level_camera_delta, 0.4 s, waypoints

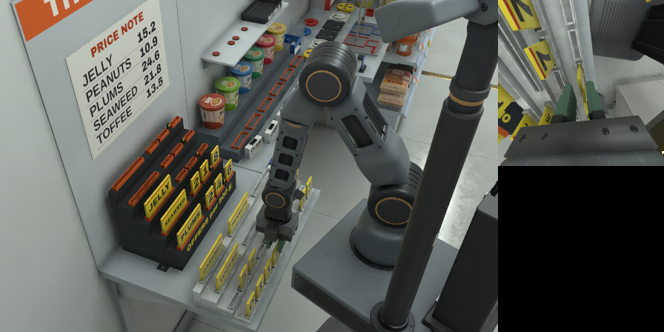R 67 1013 857, -1 100 0, 92 1 -40, 20. Base. Camera 1897, 0 66 75, 100 0 0

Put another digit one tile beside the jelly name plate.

R500523500500500500493 B500500500
